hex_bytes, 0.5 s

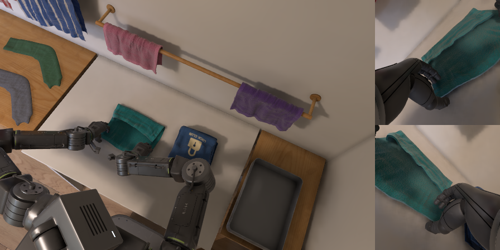R -113 1174 407, 2 100 5, 44 -5 90, 39, tips 12 14 105, 18 65 106, 3 66 106, -11 66 102, -23 67 92. L -281 1173 488, 3 100 5, -44 6 -90, 39, tips 12 -13 104, 17 -65 105, 4 -65 105, -11 -66 102, -23 -67 92. Base. Camera 1999, 7 90 43, 100 -8 0

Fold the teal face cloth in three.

8027F886380080080083F8008008008008008008008008008008008008008008007FB80D86A80080080081C800800800800800800800800800800800800800800800800800800
